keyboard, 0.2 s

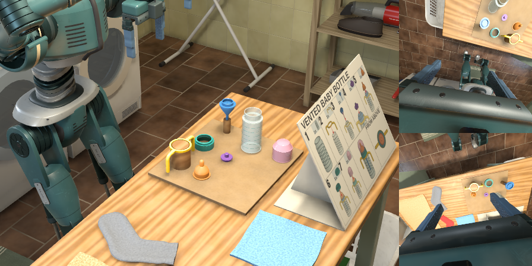R -132 689 1439, 1 100 0, 53 0 85, 110. L -1 687 1734, 0 100 0, -52 0 -85, 110. Base. Camera 1951, 0 55 83, 100 0 0

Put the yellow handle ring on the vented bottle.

B 34 4 -1.5
